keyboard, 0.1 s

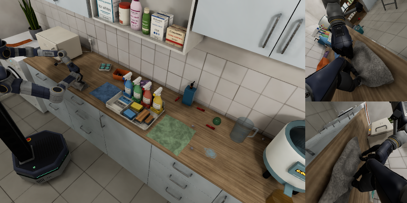R -579 1169 1411, 39 84 38, -69 0 73, 0, tips 13 37 125, 17 52 126, 7 45 63, -10 42 56, -22 42 51. L -659 1169 1488, 10 99 11, -77 1 64, 0, tips 16 -40 123, 16 -57 124, 6 -45 63, -10 -43 56, -22 -42 51. Base. Camera 1197, 5 70 72, 100 -7 0

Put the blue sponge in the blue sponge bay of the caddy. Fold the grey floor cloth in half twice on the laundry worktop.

R> d1 f1 w1 L> d1 f1 w1
